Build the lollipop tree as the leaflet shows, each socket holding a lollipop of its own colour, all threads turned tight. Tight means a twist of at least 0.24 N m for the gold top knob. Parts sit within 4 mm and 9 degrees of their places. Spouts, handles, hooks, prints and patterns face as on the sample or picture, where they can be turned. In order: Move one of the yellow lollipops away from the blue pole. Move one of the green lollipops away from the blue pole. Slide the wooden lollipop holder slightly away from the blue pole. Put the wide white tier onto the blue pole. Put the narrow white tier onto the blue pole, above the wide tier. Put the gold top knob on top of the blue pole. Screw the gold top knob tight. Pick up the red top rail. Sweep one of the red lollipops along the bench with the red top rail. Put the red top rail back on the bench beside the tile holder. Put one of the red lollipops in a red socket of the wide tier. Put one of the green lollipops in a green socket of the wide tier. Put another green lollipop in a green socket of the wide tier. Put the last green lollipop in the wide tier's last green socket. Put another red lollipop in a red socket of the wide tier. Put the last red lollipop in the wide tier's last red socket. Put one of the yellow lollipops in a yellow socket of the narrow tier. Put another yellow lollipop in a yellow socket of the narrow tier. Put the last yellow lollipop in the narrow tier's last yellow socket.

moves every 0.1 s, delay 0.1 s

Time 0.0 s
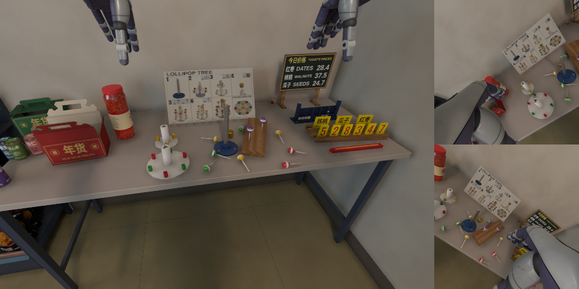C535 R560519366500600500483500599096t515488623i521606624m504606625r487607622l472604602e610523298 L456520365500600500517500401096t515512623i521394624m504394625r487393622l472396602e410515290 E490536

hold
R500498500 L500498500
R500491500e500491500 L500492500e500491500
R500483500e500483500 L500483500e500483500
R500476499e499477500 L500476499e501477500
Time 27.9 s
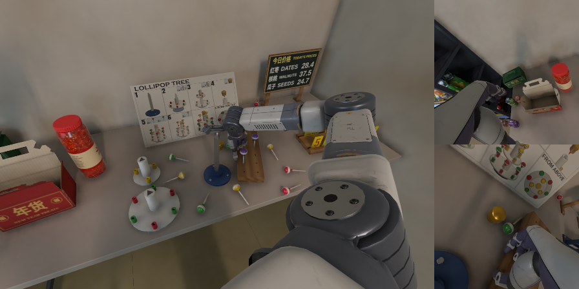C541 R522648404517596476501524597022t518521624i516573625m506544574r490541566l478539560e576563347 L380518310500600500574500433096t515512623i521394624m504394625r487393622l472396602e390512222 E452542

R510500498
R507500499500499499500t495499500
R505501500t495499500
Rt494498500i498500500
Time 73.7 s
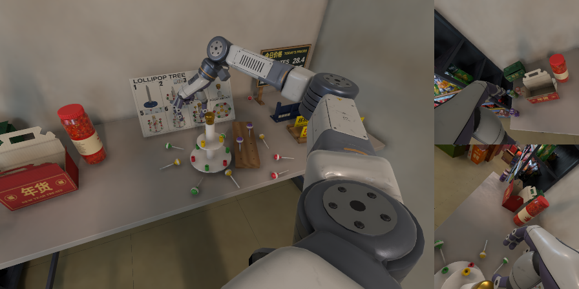C541 R481596400500600500402500479057t515515624i524587626m506588626r490540566l478539559e564556353 L380518310500600500574500433096t515512623i521394624m504394625r487393622l472396602e391512222 E452542

R522501495t500490500
R516499486t503492501
R507499480t506495501
R502499481t506499501
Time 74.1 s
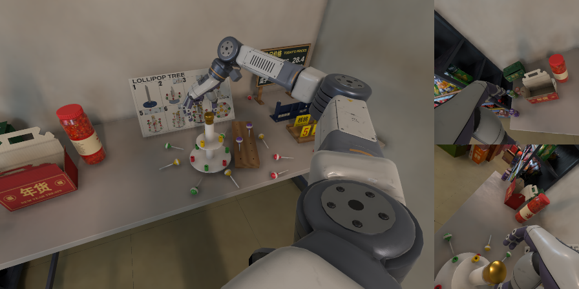C541 R489596399500600500402500479069t509504624i524587626m506588626r490540566l478539559e569555350 L380518310500600500574500433096t515512623i521394624m504394625r487393622l472396602e390512222 E452542

R509498498t505502500
R517496515t503504500
R515497517t501504500
R506499507
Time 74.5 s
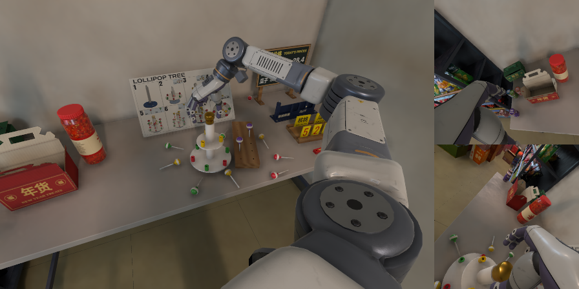C541 R493595397500600500402500479069t515504624i524587626m506588626r490540566l478539559e573555349 L380518310500600500574500433096t515512623i521394624m504394625r487393622l472396602e390512222 E452542

hold
hold
hold
hold
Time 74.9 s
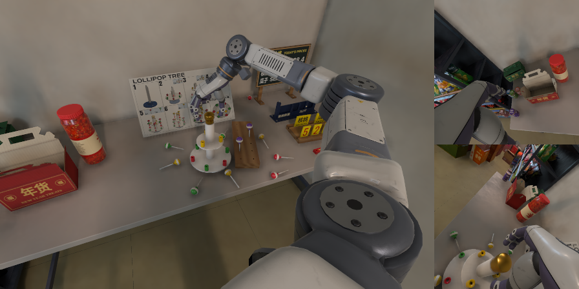C541 R495595399500600500402500479066t516506624i524587626m506588626r490540566l478539559e573555349 L380518310500600500574500433096t515512623i521394624m504394625r487393622l472396602e390512222 E452542

R486503507
R475505510
R481504500
R497502488
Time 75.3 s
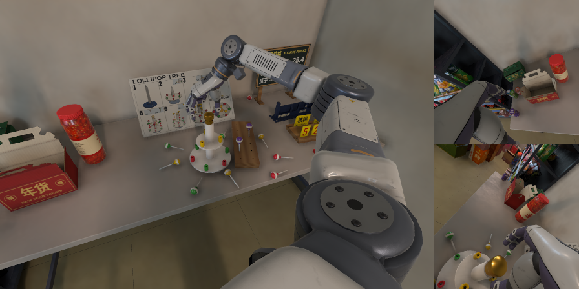C541 R489596401500600500402500479066t516506624i524587626m506588626r490540566l478539559e568556351 L380517310500600500574500433096t515512623i521394624m504394625r487393622l472396602e390512222 E452542

R503500480
R500499478t504505501
R490499482t505507501
R482500489t504509501
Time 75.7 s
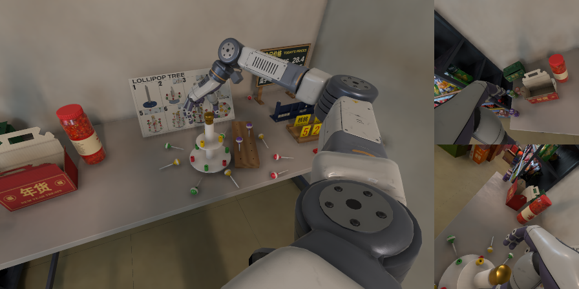C541 R489596395500600500402500479072t513500624i524587626m506588626r490540566l478539559e571555350 L380517310500600500574500433096t515512623i521394624m504394625r487393622l472396602e390512222 E452542

R479501498t502510500
R480501506t498511500
R486500514t495508500e483500507
R493501519t492505500e485497506
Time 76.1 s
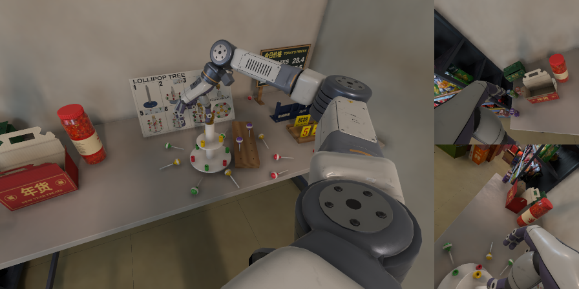C541 R482596394500600500402500480064t523508624i524587626m506588626r490540566l478539559e568556352 L380518310500600500574500433096t515512623i521394624m504394625r487393622l472396602e390512222 E452542

R503501520t492500500e491499503
R511501518t493496500
R518501511t496493500
R521500503t498491500
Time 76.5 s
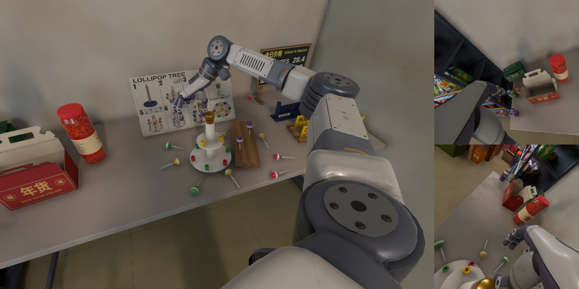C541 R482595400500600500402500479057t513516624i524587626m506588626r490540566l478539559e564555353 L380517310500600500574500433096t515512623i521394624m504394625r487393622l472396602e391512222 E452542

R520500493t501492500
R515500485t504493500
R507500480t506496500
R502499480t507499500
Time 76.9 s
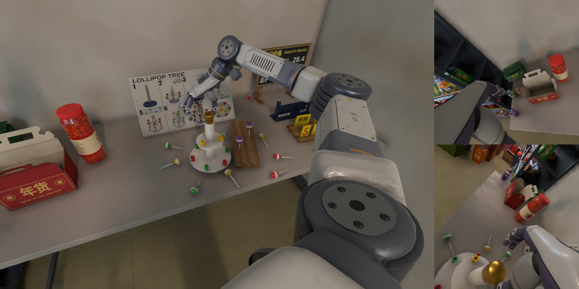C541 R489596399500600500402500479068t509504624i524587626m506588626r490540566l478539559e569555351 L380517310500600500574500433096t515512623i521394624m504394625r487393622l472396602e390512222 E452542

R508497497t506502500
R517496514t503503501
R515497516t500503501
R506499507
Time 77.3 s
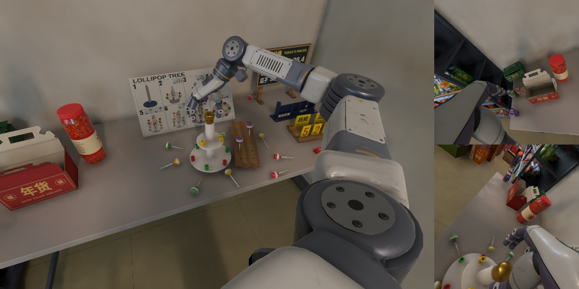C541 R493595397500600500402500479069t516504624i524587626m506588626r490540566l478539559e573554349 L380517310500600500574500433096t515512623i521394624m504394625r487393622l472396602e391512223 E452542

Rt499502500
hold
hold
hold
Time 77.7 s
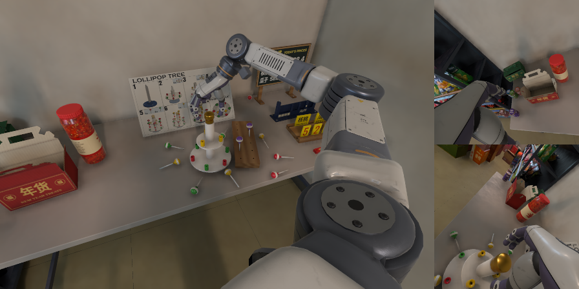C541 R495594399500600500402500479066t516506625i524587626m506588626r490540566l478539559e573554349 L380517310500600500574500433096t515512623i521394624m504394625r487393622l472396602e390512222 E452542

Rt499504500i500496500m500495500
hold
R500500500t500504500i500496500m500495500
Rt500504500i500496500m500495500
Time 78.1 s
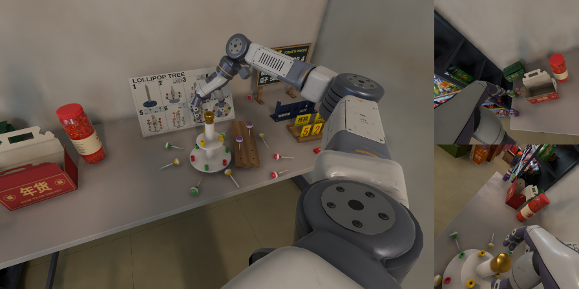C541 R495594399500600500402500479060t515509625i524584626m506584626r490540566l478539559e573554349 L380517310500600500574500433096t515512623i521394624m504394625r487393622l472396602e390512222 E452542

Ri500495500m500495500
Rt500504500i500495500m500495500
Rt500504500i500495500m500494500
Rt500504500i500495500m500494500
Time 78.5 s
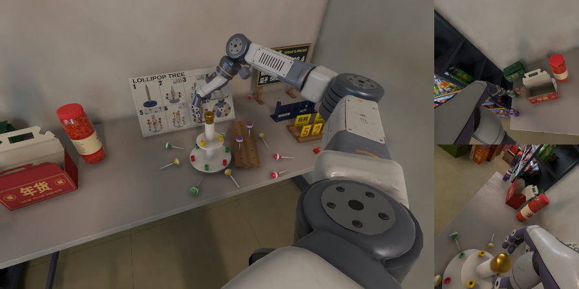C541 R495594399500600500402500479050t515513625i524579626m506578626r490540566l478539559e573554349 L380517310500600500574500433096t515512623i521394624m504394625r487393622l472396602e390512222 E452542

Rt500504500i500494500m500494500
Rt500504500i500494500m500494500
Rt500505500i500494500m500494500
Rt500505500i500494500m500494500
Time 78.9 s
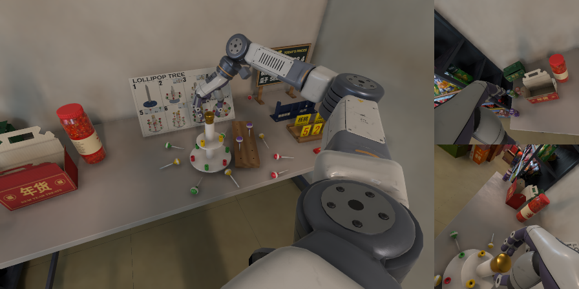C541 R495594399500600500402500479037t515518625i524572626m506570626r490540566l478539559e573554349 L380517310500600500574500433096t515512623i521394624m504394625r487393622l472396602e390512222 E452542

Rt500505500i500494500m500494500
Rt500506500i500494500m500499500
Rt500503500i500498500m500498499
Rt501518495i499492497m499490496r500501498l501500499
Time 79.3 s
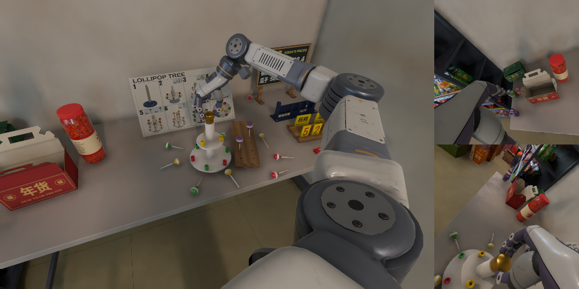C541 R495594399500600500402500479029t515522625i524565626m506567626r490540566l478539559e573554349 L380517310500600500574500433096t515512623i521394624m504394625r487393622l472396602e390512222 E452542

Rt503533488i497485494m499483492r500500497l501500497
Rr500500497
R500500500500512500500i497484495m500483493r500500497l501500497
R500500501500533500500t503532489i498483495r500500497
R500500501500547500500t504533488i498482494m499482493r500500497l500500498
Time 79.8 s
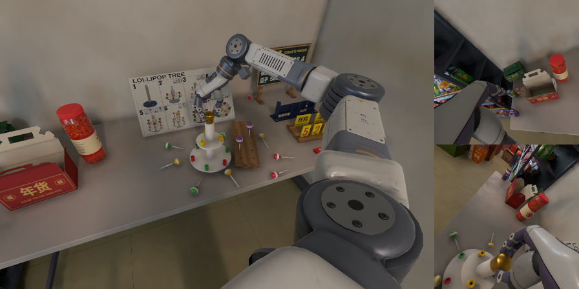C541 R495594399500600500401500485026t515524624i523565625m506565625r490540563l479539556e574554348 L380517310500600500574500433096t515512623i521394624m504394625r487393622l472396602e391512222 E452542

R501500500500548500500t504536486i497481493m499481492r500500497l500500498
R501500500500547500500t505539483i496480492m499479490l500500498
R500500500500546500500t506542481i496478491m499477489r500501497l500501498
R500500500500545500500l500501498
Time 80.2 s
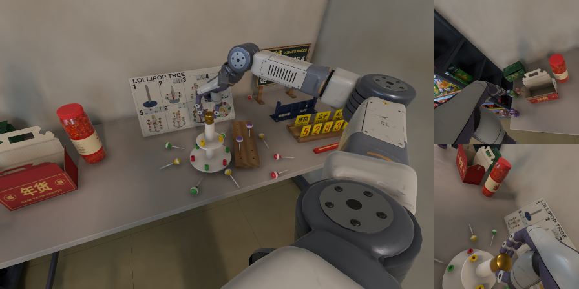C541 R495594399500600500413500549025t514524624i524564626m507565626r490540559l479540553e584552343 L380517310500600500574500433096t515512623i521394624m504394625r487393622l472396602e390512222 E452542

R501500500500548500500
R501500499500551500500m494476488r499501499l500501499
R500500499500546500500e479502515
R500500500500527499500t508542480r500502499
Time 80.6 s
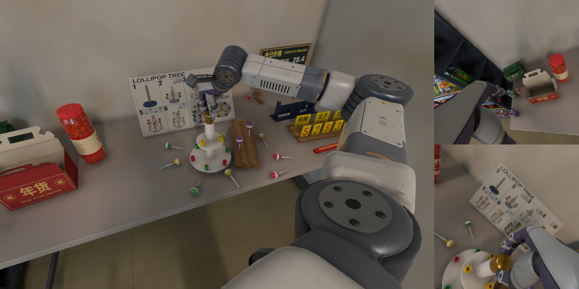C541 R495594399499600500463500593025t513525624i525564625m508566626r490541557l478541551e581553344 L380517310500600500574500433096t515512623i521394624m504394625r487393622l472396602e390512222 E452542

R501499500500510499500m502478489
R501499500
hold
R498500499499508500500
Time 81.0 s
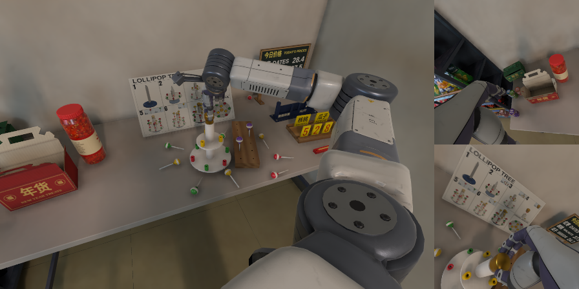C541 R495595399500600501487499599025t516524624i525564625m507564626r490543556l478541551e577553346 L380517310500600500574500433096t515512623i521394624m504394625r487393622l472396602e390512222 E452542

R498500499499529500500
R499500499499547500500
R499500500500556500500
R499500500500549500500e456504516
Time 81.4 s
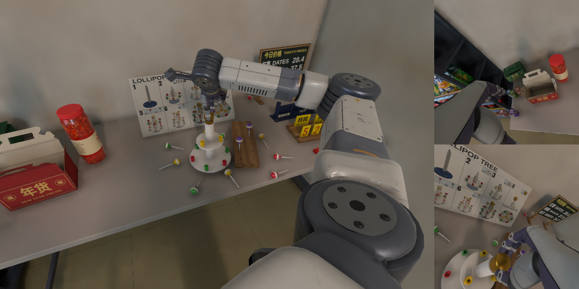C541 R495595399500600500522500597025t515524624i525564625m509565626r490543556l478541551e569555351 L380517310500600500574500433096t515512623i521394624m504394625r487393622l472396602e390512222 E452542

R499500500500528500500
R499500500
hold
Rt509543480
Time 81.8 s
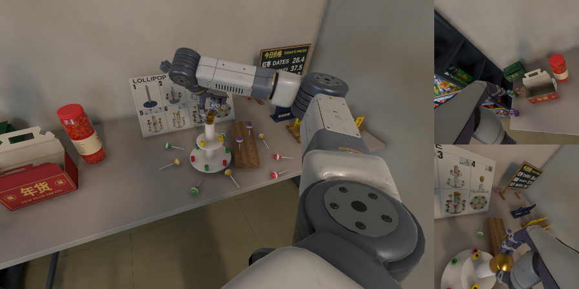C541 R495595399500600501563499578025t514524624i525564625m509565626r490543556l478541551e559556355 L380517310500600500574500433096t515512623i521394624m504394625r487393622l472396602e390512222 E452542

Rt505528491i497487495m497485494
Rt501505499i499498499m499497499
Rt499498500i500502500m501502500
Rt500496500i500503500m502504500
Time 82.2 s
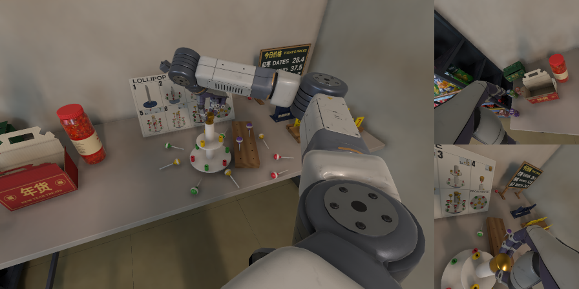C541 R495595399500600501563499578026t514524624i526565625m508565626r490543556l478541551e558556355 L380517310500600500574500433096t515512623i521394624m504394625r487393622l472396602e390512222 E452542

Rt500494500i500507500m501508500r500499501l500499501
Rt501494500i499510500m499509499r500497503l501498503
Rt501498500i499506500m498506499r500498506l501498505
Rt501501500i499502500m498501500
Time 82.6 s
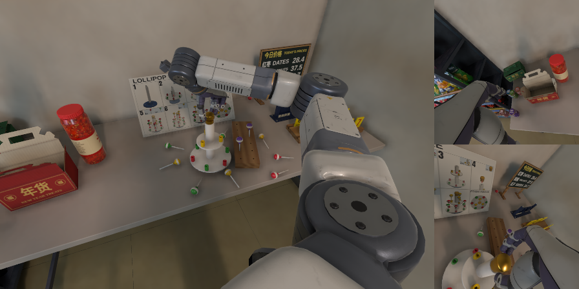C541 R495595399500600500563500578040t514518624i525572625m509574626r490541558l478540552e558556355 L380517310500600500574500433096t515512623i521394624m504394625r487393622l472396602e390512222 E452542

R500500500500492500500i499500500r500500503
R500500500500471500500m499499500r500500502l500500502
R500500500500453500500t500501500r500500502
R501499500500445500500r500500502l500500502
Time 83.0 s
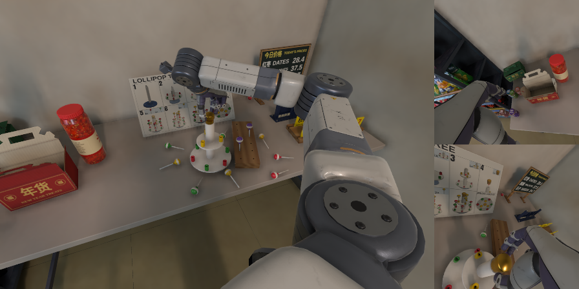C541 R495595399500600500548500588041t515518624i524575625m507575626r490540563l479539557e563556353 L380518310500600500574500433096t515512623i521394624m504394625r487393622l472396602e391512222 E452542

R501500500500443500500r500500502l500500502
R500500500500443500500r500500502
R499500499500446501500
R499499500500450501500
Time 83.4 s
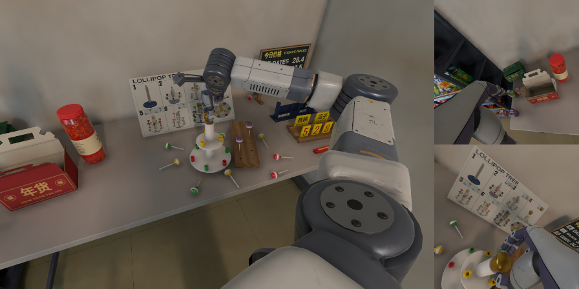C541 R495595399501600500472501596041t515519624i524575625m506575625r490540565l478539559e579553346 L380517310500600500574500433096t515512623i521394624m504394625r487393622l472396602e390512222 E452542

R499499500500453501500
R500500500500454501500
R500500501500454501500
R499500501500454501500
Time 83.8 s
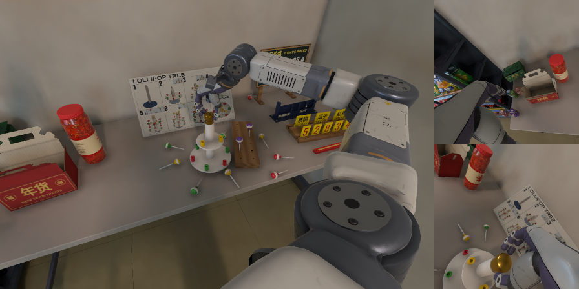C541 R495595399501600500417501556041t515519624i524575625m506575625r490540566l478539559e584552343 L380517310500600500574500433096t515512623i521394624m504394625r487393622l472396602e390512222 E452542

R499500500500452500500e478504515
R500500499500453500500
R499499499500468501500
R499500499500487501500
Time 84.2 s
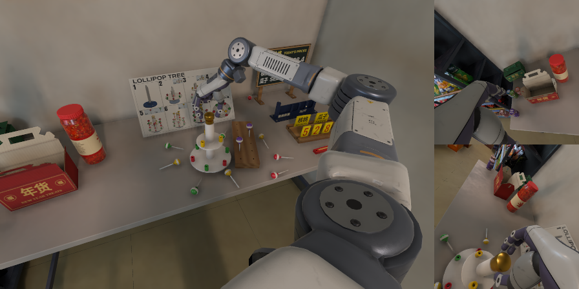C541 R495595399500600500400500492041t515519624i524575625m506575625r490540566l478539559e576554348 L380518310500600500574500433096t515512623i521394624m504394625r487393622l472396602e390512222 E452542

hold
hold
hold
hold
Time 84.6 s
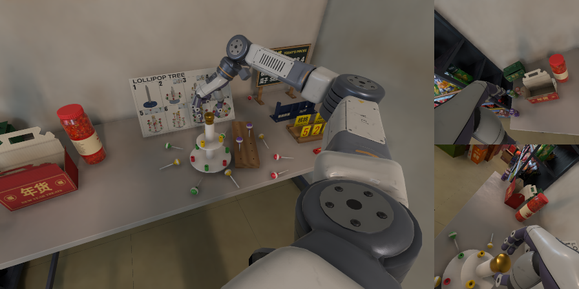C541 R494595399499600500402499481041t515519624i524575625m506575625r490540566l478539559e573555349 L380518310500600500574500433096t515512623i521394624m504394625r487393622l472396602e390512222 E452542

R500501501
hold
hold
hold
Rt500505500i500495500m500495500
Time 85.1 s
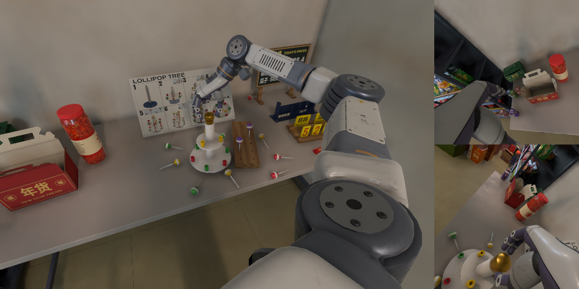C541 R495595399499600500402499481041t515519624i524575625m506575625r490540566l478539559e573555349 L380518310500600500574500433096t515512623i521394624m504394625r487393622l472396602e390512222 E452542

hold
Ri500495500m500495500
Rt500499500i500495500m500495500
Ri500495500m500495500
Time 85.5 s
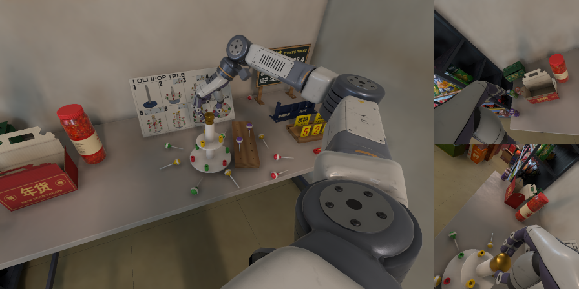C541 R495595399500600500402500481032t515522624i524569625m506569625r490540566l478539559e573555349 L380518310500600500574500433096t515512623i521394624m504394625r487393622l472396602e390512222 E452542

Ri500495500m500495500
Rt500508499i499496499m500497499
Rt502525493i498489496m499490495r500500498l500500498
Rt504539485i497482493m499483491r500500497l501500497
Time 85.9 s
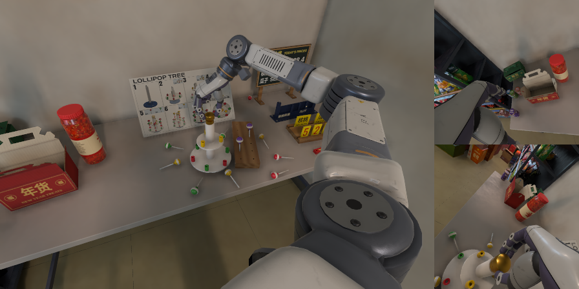C541 R495595399500600500402500481028t515522624i524565625m506565625r490540566l478539559e574555349 L380518310500600500574500433096t515512623i521394624m504394625r487393622l472396602e390512222 E452542

Rt505541482i497479492m499481491
R500500501500511500500t505541483i497478492m499480491r500500497l501501497
R500500501500531499500r500500497
R500500501500545499500t504540482l500500498
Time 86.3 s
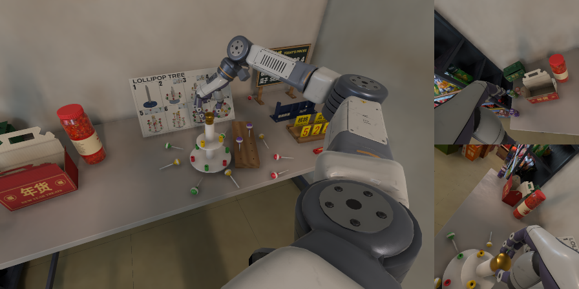C541 R495595399500600500400500491025t515525624i524565625m505565625r491540562l479540555e575554348 L380518310500600500574500433096t515512623i521394624m504394625r487393622l472396602e390512222 E452542

R500500501501549500500t504541482r500500497l500500498
R500500501501546501500
R500500501500531501500r499501497l500501498
R500500501500514501500
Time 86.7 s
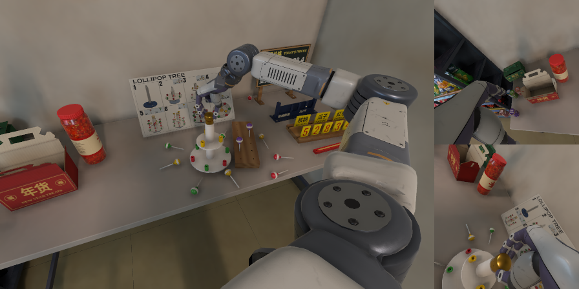C541 R495595399500600501416500554025t514525624i524565625m504565625r491540559l479540553e584552343 L380518310500600500574500433096t515512623i521394624m504394625r487393622l472396602e390512222 E452542

hold
R500500501r500501499l500501499
R500500501500501500500
R500500501499515500500
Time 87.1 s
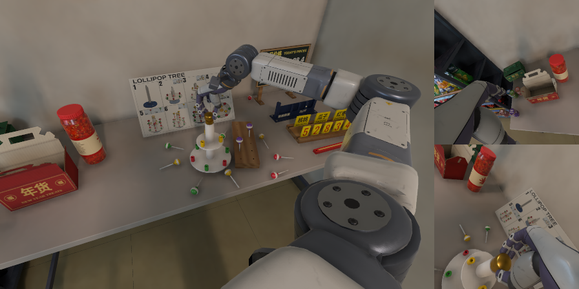C541 R495595399500600500419499559025t514525624i524565625m504564625r490541557l478541552e584552342 L380518310500600500574500433096t515512623i521394624m504394625r487393622l472396602e390512222 E452542

R500500501499532500500r500501499
R500501501500544499500
R501501501500550499500
R501500501500548500500e478503514 Le500501500
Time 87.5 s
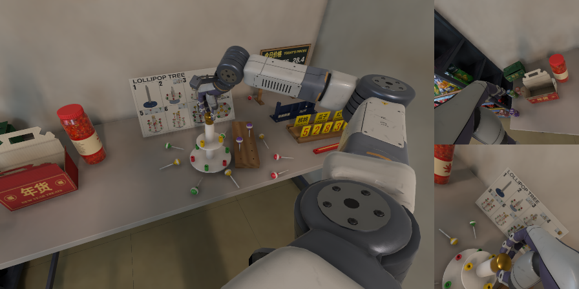C541 R495595399500600500454500589024t512525624i524565625m504565625r490542556l478542551e583552343 L380518310500600500574500433096t515512623i521394624m504394625r487393622l472396602e390512222 E452542

R501500501500529501500
R501500501500510500500
hold
Rt511541482r500501500
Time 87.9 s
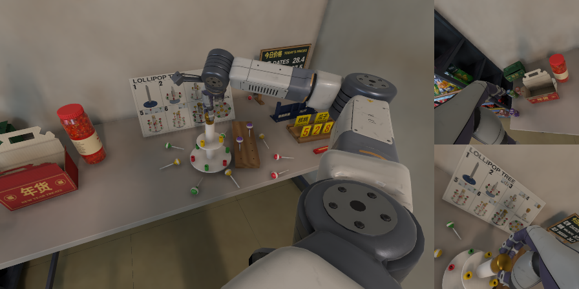C541 R495595399500600500488500599024t510525624i524564625m504565625r490542556l478542551e577553347 L380518310500600500574500433096t515512623i521394624m504394625r487393622l472396602e390512222 E452542

R501500501500507500500
R501500501499527500500
R501500501499547500500
R501500501500556500500
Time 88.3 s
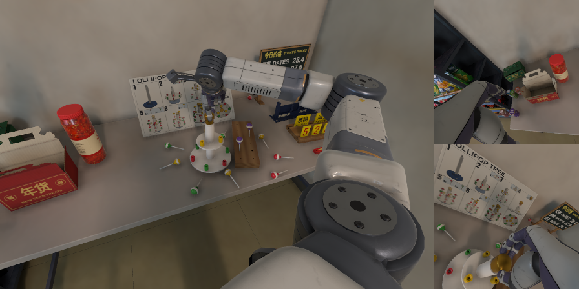C541 R495595400499600500512500599024t511525624i524564625m504565625r490543556l478542551e574554349 L380517310500600500574500433096t515512623i521394624m504394625r487393622l472396602e390512222 E452542

R502500500500551499500e456503516
R502500499500531499500t515541481
hold
R503499499499503500500t520541482i496481492m501478490
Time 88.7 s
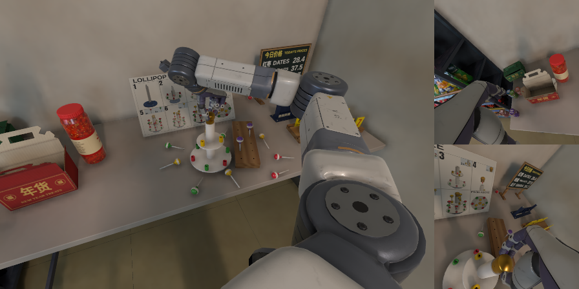C541 R495595400500600501563499577022t504526623i525562625m505565625r490543556l478542551e559555355 L380518310500600500574500433096t515512623i521394624m504394625r487393622l472396602e391512222 E452542

hold
Rt521541481
Rt514528491i496487495m497486494
Rt503507499i498497499m498496499
Rt499499500i500501500m499501500
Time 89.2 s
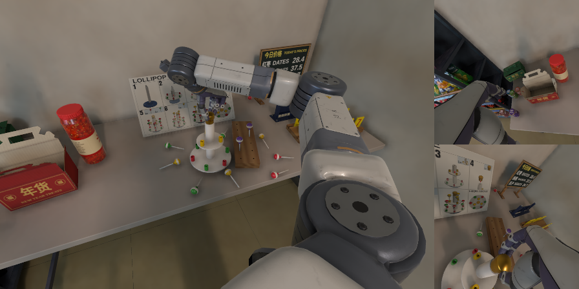C541 R495595400500600500564500577023t506525623i526562625m508565625r490543556l478542551e558555355 L380517310500600500574500433096t515512623i521394624m504394625r487393622l472396602e390512222 E452542

R501500499t500497500i500504500m500504500
Rt501495500i500507500m500507500r500500501l500500501
Rt506493500i500511500m499509500r500497503
Rt507496501i498509501m499505500r500497504l501498505
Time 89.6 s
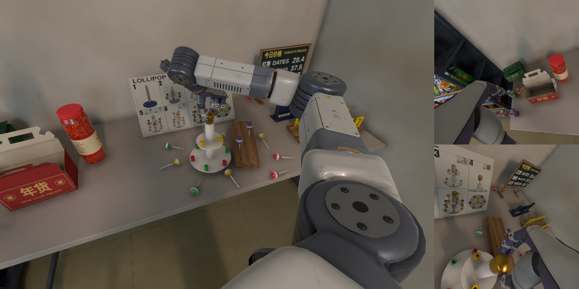C541 R495595400500600500565500576031t506521623i526566625m507570625r490543556l478542551e558555355 L380517310500600500574500433096t515512623i521394624m504394625r487393622l472396602e390512222 E452542

Rt507499501i498504501r500499506l500499503
R499500500500493500500t504502500i498501500r500500504l501498504
R499500500500473500500r500499503l501498503
R500500500500454501500t501501500r500500502
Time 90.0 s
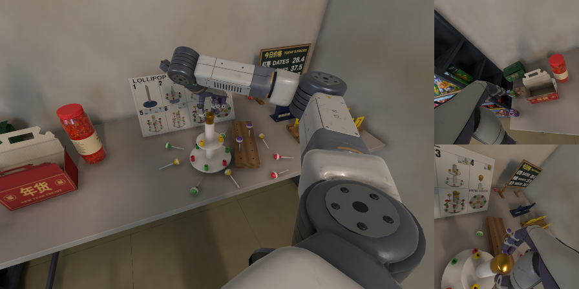C541 R495595400500600500562500579042t514518624i524574626m506575625r490540563l478540556e558555355 L380517310500600500574500433096t515512623i521394624m504394625r487393622l472396602e390512222 E452542

R501500500500445501500r500500502l500500502
R501499500500442500500
R500499499500442500500r500500501
R499500500501449501500l500501501
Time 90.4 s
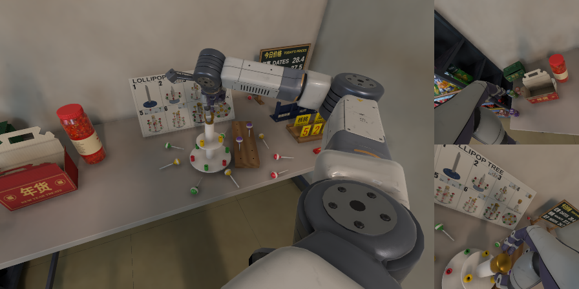C541 R495595400501600499495501600041t514519624i524575625m506575625r490540565l479538559e575554348 L380517310500600500574500433096t515512623i521394624m504394625r487393622l472396602e390512222 E452542

R499499501501470502500
hold
hold
R500500500500500500500
